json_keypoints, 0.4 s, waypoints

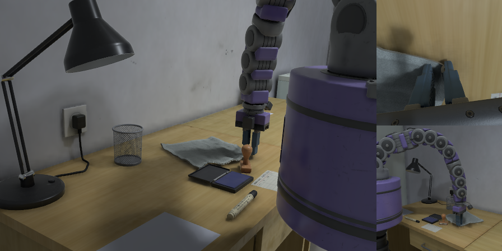R 418 -343 777, -1 0 -100, -99 -10 1, 18. Camera -96 731 1172, 56 -79 -27, -81 -59 4
{"arm": {"points": [418.8, -343.2, 897.4, 436.9, -341.3, 777.3, 399.0, -345.2, 777.5]}}

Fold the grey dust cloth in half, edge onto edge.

{"arm": {"points": [415.1, -344.1, 911.5, 433.1, -342.2, 791.4, 395.2, -345.9, 791.7]}}
